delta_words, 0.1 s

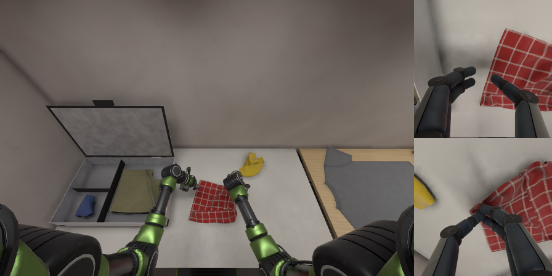R 155 926 346, 0 100 0, -44 0 -90, 0, tips 0 -6 146, 12 4 148, -12 5 148. L -100 917 335, 0 100 5, 100 0 -7, 26, tips 0 22 145, 12 -21 146, -12 -21 146. Base. Head 0 52. Camera 1012, 0 79 62, 100 0 0

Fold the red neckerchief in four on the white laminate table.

R right 5 down 2 ccw 8t500515492i500488494m500488494 L right 11 down 19 away 34 tipnear 2 cw 2 open 1t500501501i500500500m500499500 B500500500
